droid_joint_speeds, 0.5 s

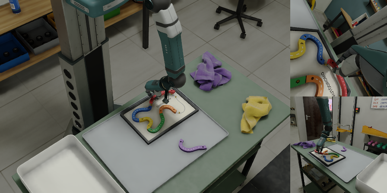R joints 2 84 81 54 164, 408 -20 55, -5 16 -98, -98 -17 2, 3, tips 16 33 124, 16 60 125, 7 44 67. Torso joints 963. Camera 1116 -916 1379, -42 50 -76, 75 66 1

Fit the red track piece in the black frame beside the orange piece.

[0.00, 0.09, -0.10, 0.00, 0.00, 0.99, 0.000, 0.000, 0.000, 0.000, 0.000, 0.000, 0.000, 0.000, 0.000, 0.000]
